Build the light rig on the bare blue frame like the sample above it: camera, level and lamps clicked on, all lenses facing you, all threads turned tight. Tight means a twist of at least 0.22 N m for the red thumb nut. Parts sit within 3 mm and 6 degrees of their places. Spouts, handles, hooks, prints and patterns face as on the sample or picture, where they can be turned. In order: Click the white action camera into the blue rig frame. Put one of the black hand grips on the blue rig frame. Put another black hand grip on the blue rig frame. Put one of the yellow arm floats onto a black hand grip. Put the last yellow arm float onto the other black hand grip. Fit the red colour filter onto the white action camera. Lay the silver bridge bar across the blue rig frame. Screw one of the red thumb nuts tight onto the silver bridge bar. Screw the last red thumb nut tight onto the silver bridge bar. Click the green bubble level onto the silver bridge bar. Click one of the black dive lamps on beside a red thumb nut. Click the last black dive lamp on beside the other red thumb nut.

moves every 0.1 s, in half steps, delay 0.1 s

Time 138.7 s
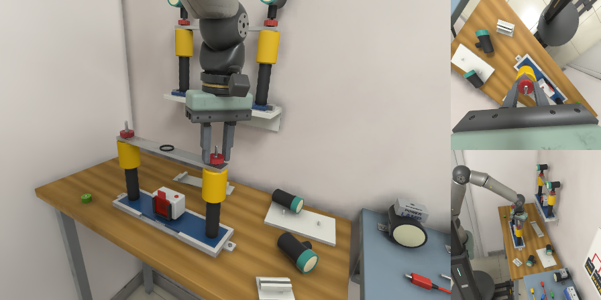C522 R498547353500600500402500480031e453442289

R500502500500604500500
R500502500500604500500
R498502499500604500500
R498502499500604500500
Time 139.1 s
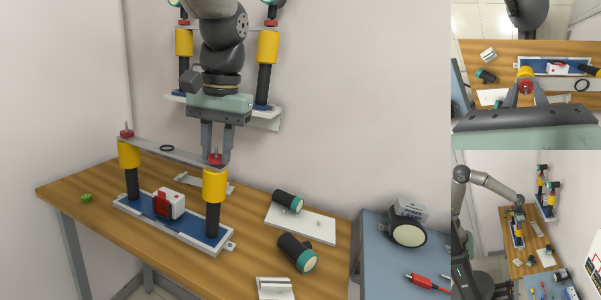C522 R498547353500600501417500557031e451442290

R498502499499604502500
R500502500499604502500
R500502500499604502500e495500506
R498502499500604500500
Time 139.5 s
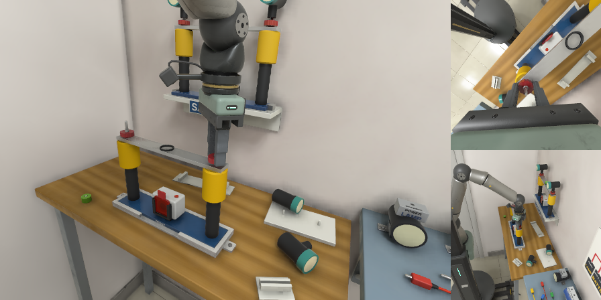C522 R498547353500600500483500599031e449442292

R498502499500604500500
R498502499499606502500
R500502500499606502500
R498502499499604502500
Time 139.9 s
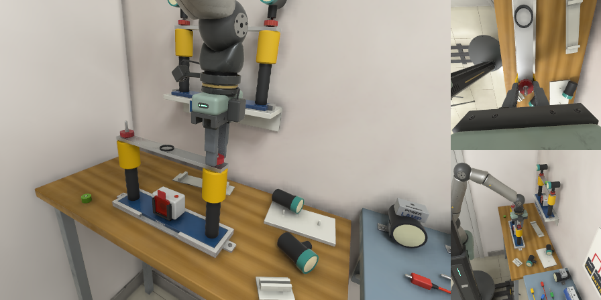C522 R498547353500600500560500580031e446443294

R498502499500604500500
R498502499500604500500e492502507
R500502500499604502500
R500502500499604502500
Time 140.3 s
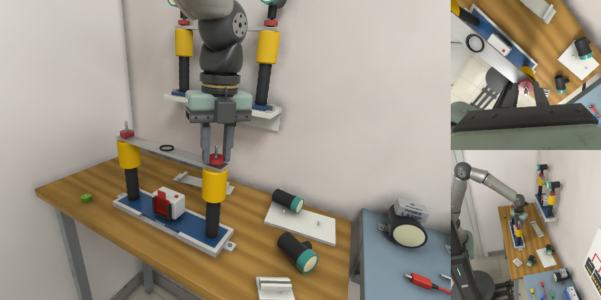C522 R498547353500600500599500513031e443443296

R498502499500604500500
R497500500500596500500
R500500500502560501500
R500500500500520500500
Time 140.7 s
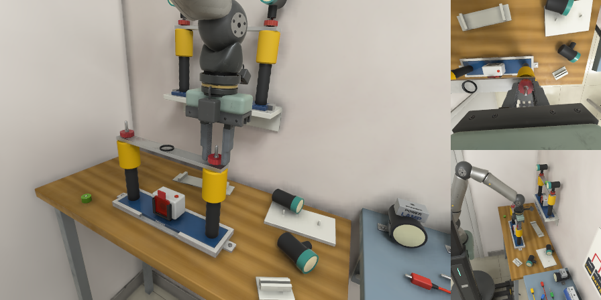C522 R498547353500600500586500450031e440444299

hold
hold
R500500500500500500510
hold
hold
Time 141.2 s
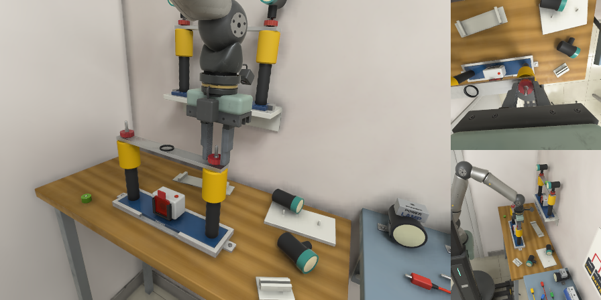C522 R498547353500600500586500448041e440444299

hold
R500500500502492501500
R500500500502456501500
R500500500500416500500
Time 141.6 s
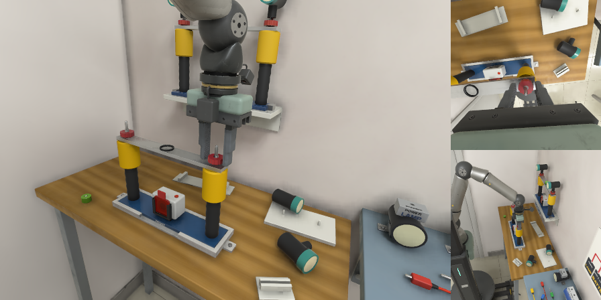C522 R498547353500600500589500455041e441444298

R500500500500398500500e518496486
R500500500500396500500
R500500500500396500500
R499500502500396500500
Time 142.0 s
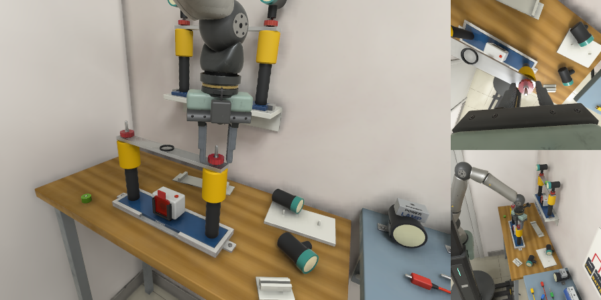C522 R498547353500600500596500529041e444443296

R500500500500396500500
R500500500500396500500
R500500500500396500500
R500500500500398500500e516498487
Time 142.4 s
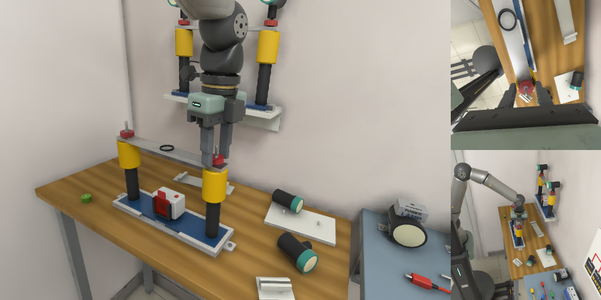C522 R498548353500600500545500589041e447443294

R500500500500396500500
R501500498500396500500
R500500500500396500500
R500500500500396500500
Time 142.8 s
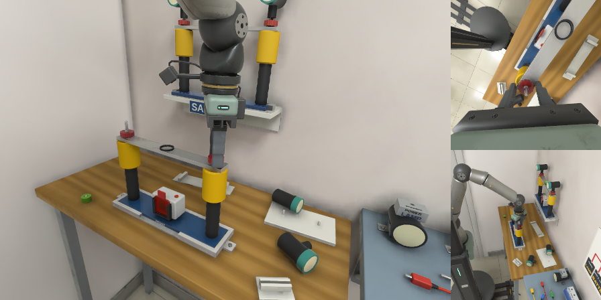C522 R498547353500600500467500594041e449442291

R500500500500396500500
R500500500500396500500
R500500500500396500500
R500500500500396500500
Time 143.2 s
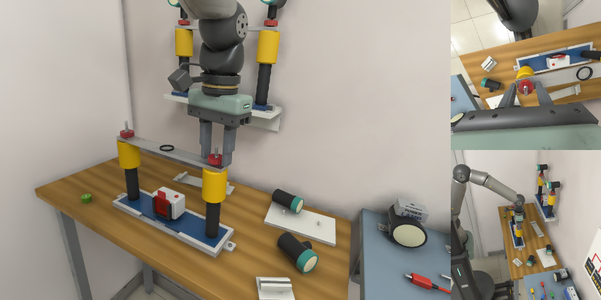C522 R498547353500600500409500542041e451442290

R500500500500396500500e516500490
R500500500500396500500
R500500500500396500500
R499502502500396500500
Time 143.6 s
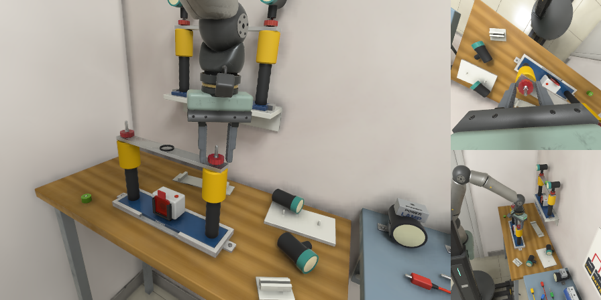C522 R498547353500600500407500464041e454442288

R500502500500396500500
R501500498500396500500
R500500500500396500500
R500500500500404500500
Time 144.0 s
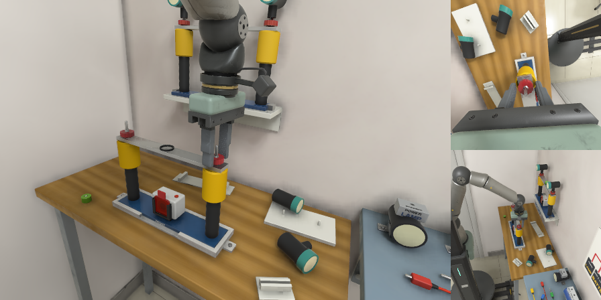C522 R498548353500600500462500408041e456443287

R500500500500442500500
R500500500500480500500
R500500500
R500500500500500500460
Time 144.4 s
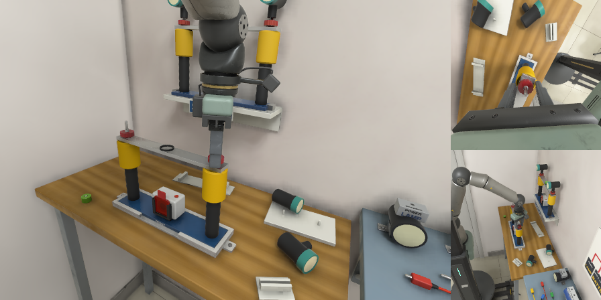C522 R498548353500600500498500400041e457443287

hold
hold
hold
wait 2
R500500500500546500500e500500497
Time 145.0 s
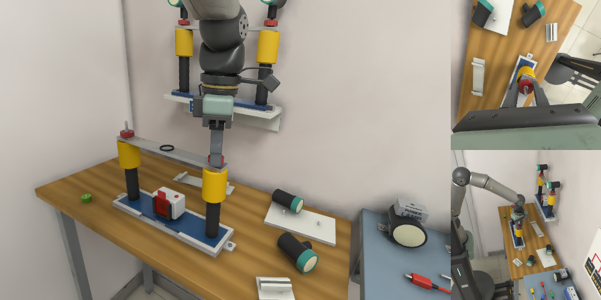C522 R498548353500600500498500400031e457443287

R500500500500590500500
R500500500500602500500
R498500499500604500500
R498500499500604500500
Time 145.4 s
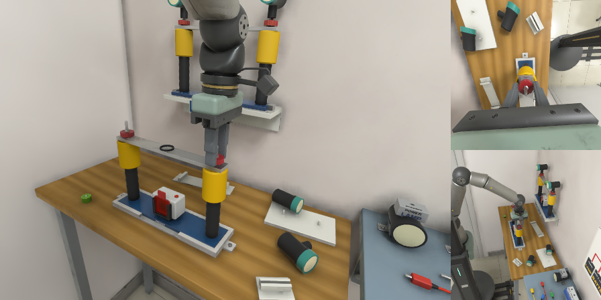C522 R498548353500600500439500421031e455443288

R500500500500604500500
R500500500500604500500
R500500500500604500500
R500500500500604500500e495500503
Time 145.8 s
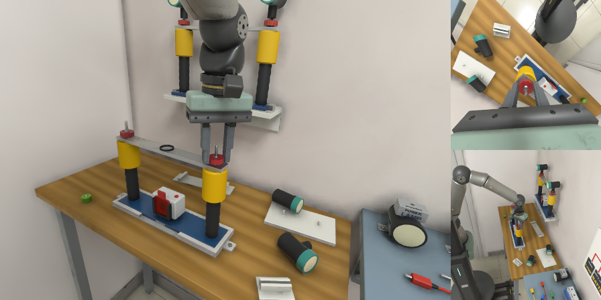C522 R498548353500600500401500490031e452442289

R500500500500604500500
R498500499500606500500
R498500499500604500500
R500500500500604500500
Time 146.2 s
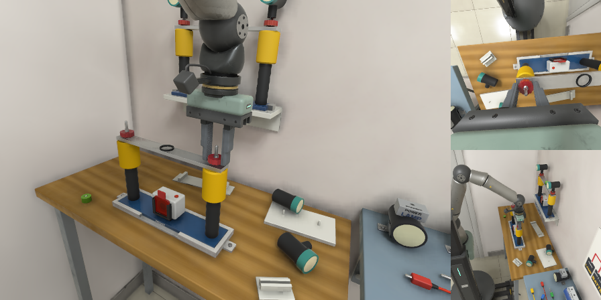C522 R498548353500600501424500565031e450442291

R500500500499604502500
R500500500499604502500
R498500499500604500500
R498500499500604500500e493500505
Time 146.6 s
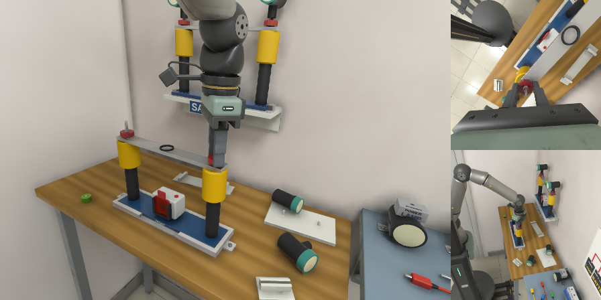C522 R498548353500600500494500600031e448443293

R500500500499604502500
R500500500499604502500
R498500499500604500500
R498500499500604500500
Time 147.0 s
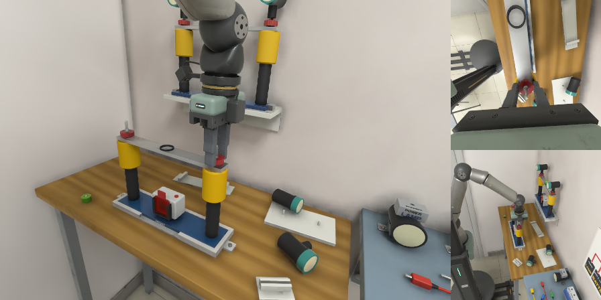C522 R498548353500600500567500574031e445443295

R500500500499604502500
R500500500499604502500
R498500499500606500500e491502508
R498500499500604500500
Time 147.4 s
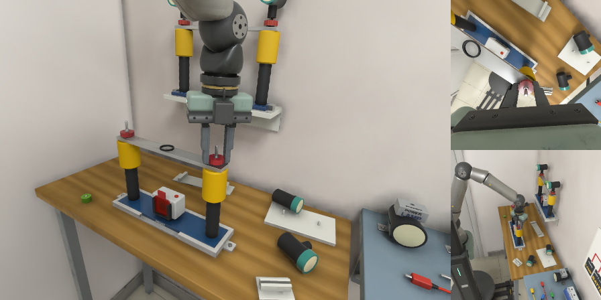C522 R498548353500600500600500503031e442443297

R500500500500596500500
R500500500500560500500
R500500500500520500500
hold
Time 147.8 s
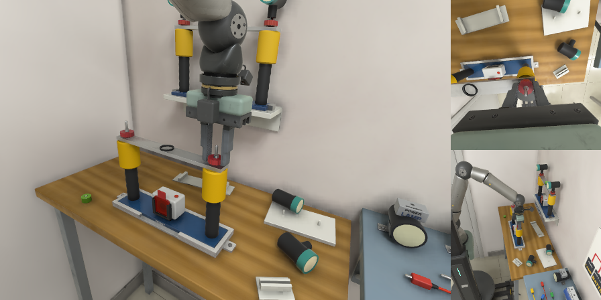C522 R498548353500600500586500449031e440444299

hold
R500500500500500500510
hold
hold
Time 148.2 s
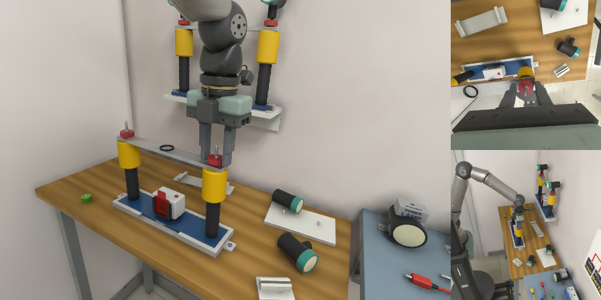C522 R498548353500600500586500448041e441444299

hold
R500500500500476500500
R500500500500436500500
R500500500500408500500
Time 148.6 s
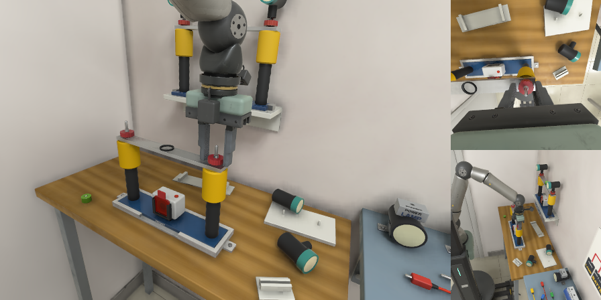C522 R498548353500600500595500469041e441444298

R500500500500398500500
R500500500500398500500
R500500500500400500500e518498486
R500500500499398502500
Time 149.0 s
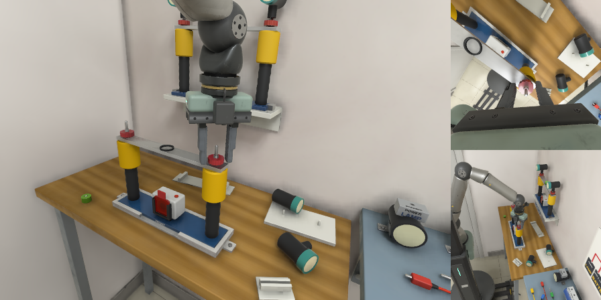C522 R498548353500600500589500545041e445443295

R501498498500398500500
R500500500500398500500
R498500499500400500500
R500500500500400500500
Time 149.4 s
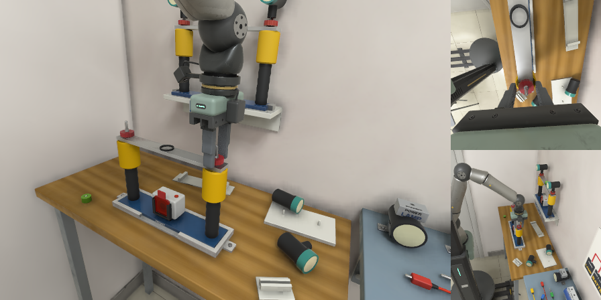C522 R498548353500600500531500595041e447443293

R500500500500398500500
R500500500500398500500
R500500500500398500500
R500500500500398500500e517500491
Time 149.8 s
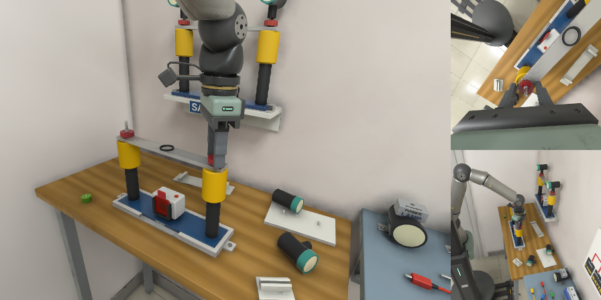C522 R498548352500600500455500589041e449442292

R502500501500398500500
R500500500500400500500
R497500500500400500500
R500500500500398500500
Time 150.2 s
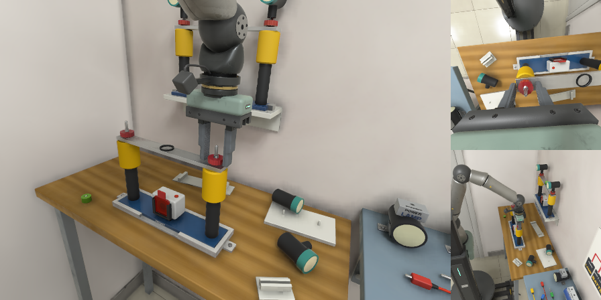C522 R497548353500600500405500531041e452442290

R503500500500398500500
R500500500500398500500
R500500500500400500500
R500500500500400500500e516500490
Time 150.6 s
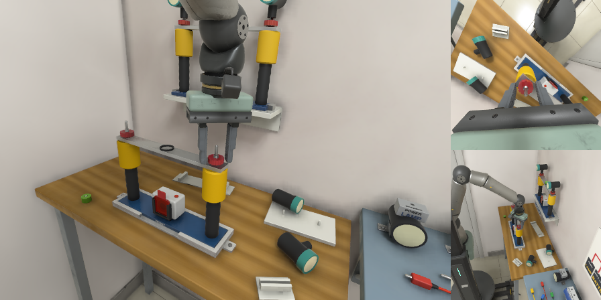C522 R498548353500600500411500455041e454442289

R500500500500398500500
R501500498500422500500
R499500502500464500500
hold
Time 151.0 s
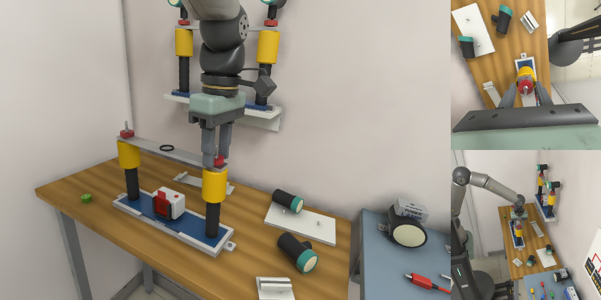C522 R498548353500600500448500415041e456443287

hold
R498500499500500500460
hold
hold
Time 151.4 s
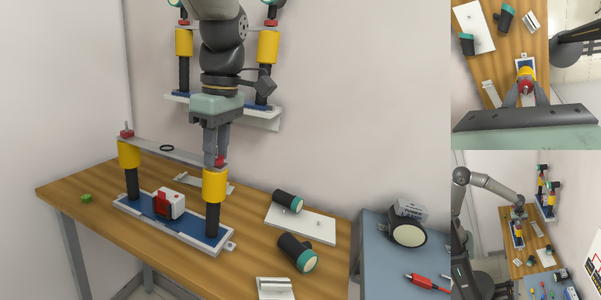C522 R498548353500600500448500415031e456442287

hold
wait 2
R500502500500546500500
R500502500500594500500
R500502500500608500500
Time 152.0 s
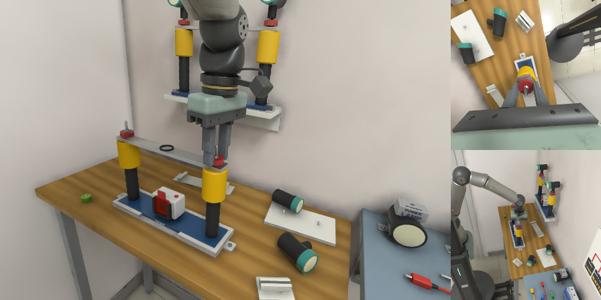C522 R498548353500600500422500438031e455442288

R501502498500608500500
R501502498500608500500
R500502500498608499500
R498502499498608499500e492500504
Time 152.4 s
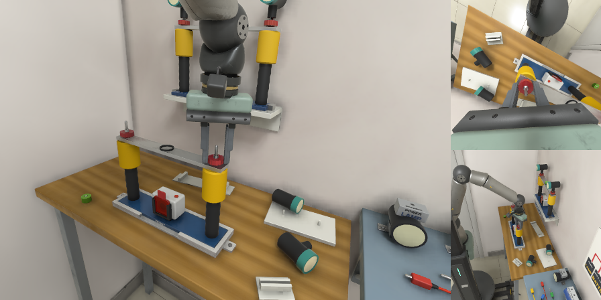C522 R498548353500600500401500516031e452442290

R498500499500610500500
R500500497500608500500
R500502500500608500500
R500502500499610502500
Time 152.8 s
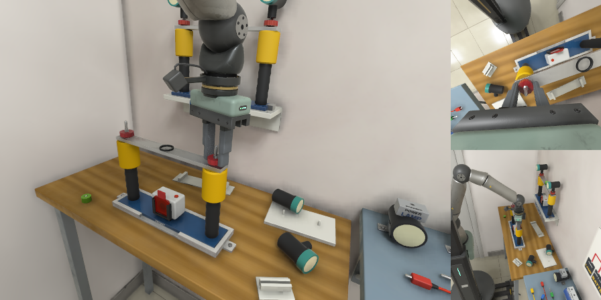C522 R498548353500600501446499584031e450442291

R500502500499608502500
R498500499500608500500
R498500499500608500500
R500502500499608502500e494502508
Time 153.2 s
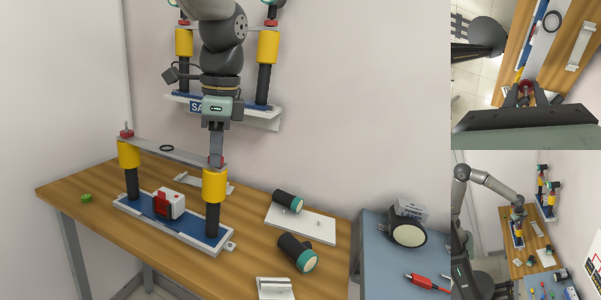C522 R498548353500600501526499596031e447443293

R500502500499608502500
R498500499500610500500
R498500499499610502500
R500500500499608502500
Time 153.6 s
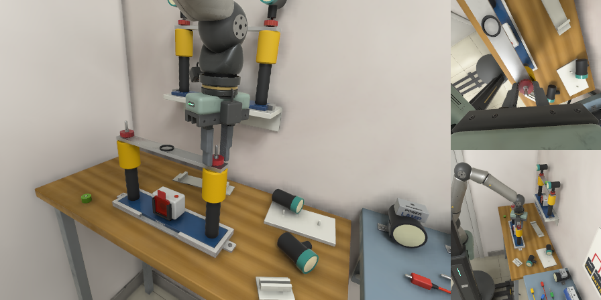C522 R498548353500600500589500545031e444443296

R500500500499608502500
R498500499500610500500e491502508
R498500499500602500500
R500500500500564500500
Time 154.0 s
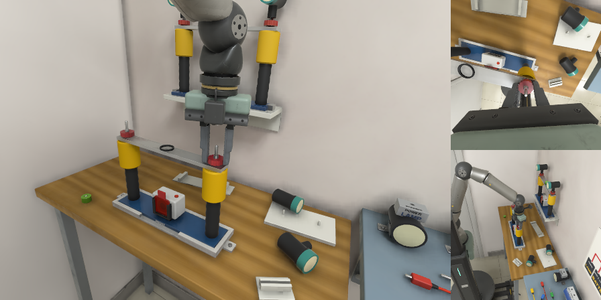C522 R498548352500600500594500467032e442444298

R499500502500524500500
R500500500
hold
R500500500500506500500
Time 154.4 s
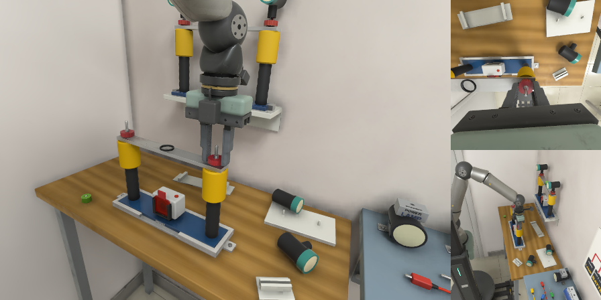C522 R498548353500600500591500458031e441444298

R500500500500526500500
R500500500500544500500
R500500500500534500500
hold
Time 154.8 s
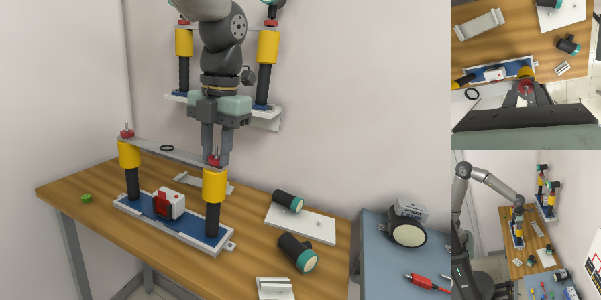C522 R498548353500600500580500440030e440444299

hold
R500500500500504500518
hold
hold
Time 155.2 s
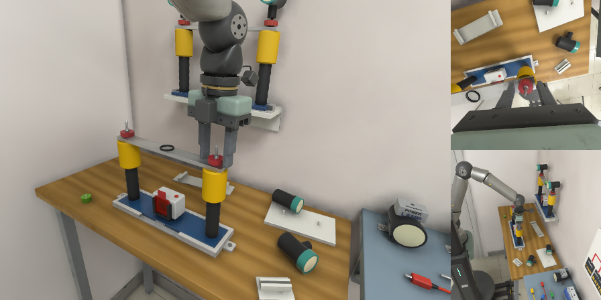C522 R498548353500600500579500439048e440444299

hold
hold
hold
R500480500500490500500
R500458500500482500500
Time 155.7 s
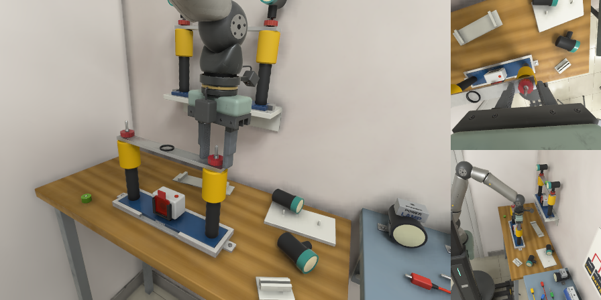C522 R498546353500600500581500441048e440444298

R500448500500480500500
R500452500500474500500
R500472500500446500500
R500492500500416500500
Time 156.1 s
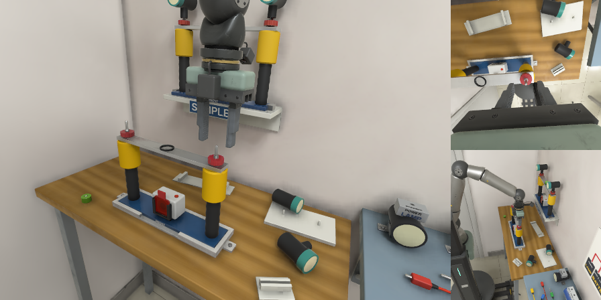C522 R498537352500600500594500465048e440441293

R502500501500404500500
R501500498500402500500
R500500500500400500500
R499500502500400500500
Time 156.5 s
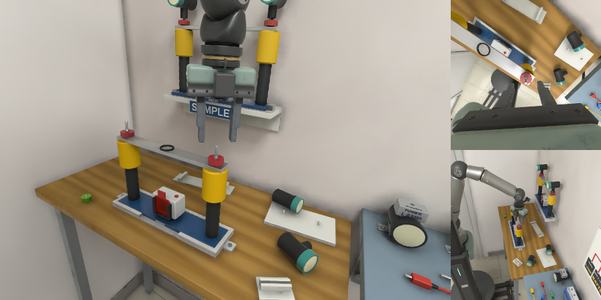C522 R498537353500600500592500539048e442441291

R500500500500402500500
R501500498500400500500e515498491
R500500500500400500500
R497502500500406500500
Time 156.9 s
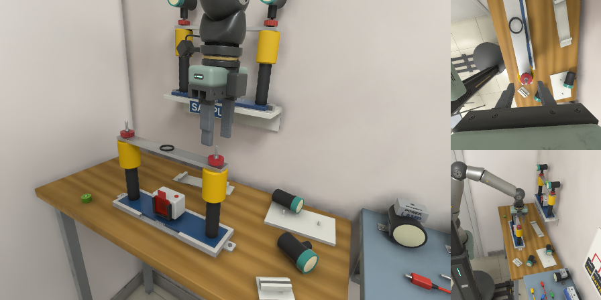C522 R498537353500600500540500592048e444441290

R482506501504432498500
R464510500508458496494
R456514498512468494500
R453516501512470494500
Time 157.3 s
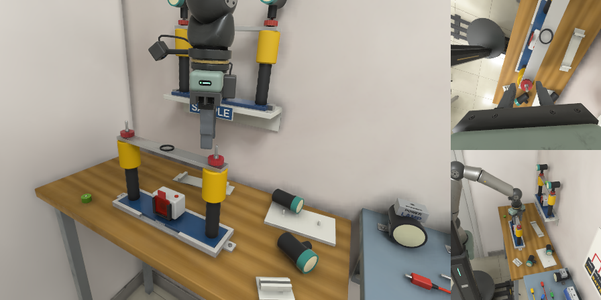C522 R491539353502600506500494600042e442439284

R452516503512468494500
R451518504513468493500
R449518503513468493500
R449520506511468493500
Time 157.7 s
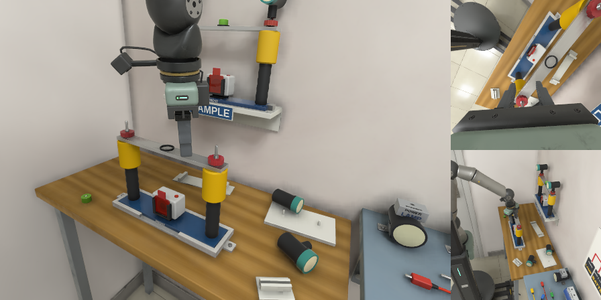C522 R480543353505598517474485595042e438437277

R451522507511468493500
R450522509513468493500
R447522509512468491500
R447526512512468491500
